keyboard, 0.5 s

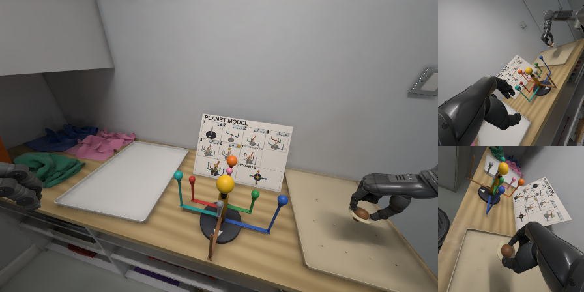R 416 332 242, 0 100 0, -79 0 61, 16, tips 15 24 125, 15 65 126, 7 45 62, -10 43 56, -22 42 50. L -268 197 112, 30 91 30, -65 42 -63, 42, tips 15 -18 124, 24 -75 125, 6 -75 125, -10 -40 66, -22 -39 59. Base. Head -23 23. Camera 1276, 4 53 85, 100 -7 0

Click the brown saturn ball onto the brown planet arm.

R> a98 r19 s16 q8 x15
